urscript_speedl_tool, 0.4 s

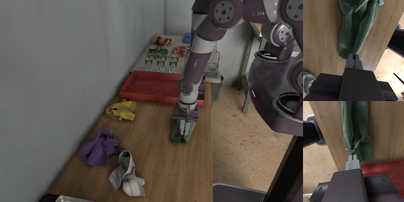R 177 558 823, -1 100 0, -98 -1 22, 2. L 127 584 667, 0 100 1, 98 0 -22, 7. Base. Camera 1419, -1 55 84, 100 2 0

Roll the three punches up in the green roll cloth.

speedl(in_tool([-0.020, 0.050, -0.050, 0.00, 0.00, 0.00]), a=5) # right
rq_move(255) # right
speedl(in_tool([-0.003, -0.039, -0.030, 0.00, 0.00, 0.00]), a=5) # left
rq_move(236) # left
set_base([0.000, 0.000, 0.000])
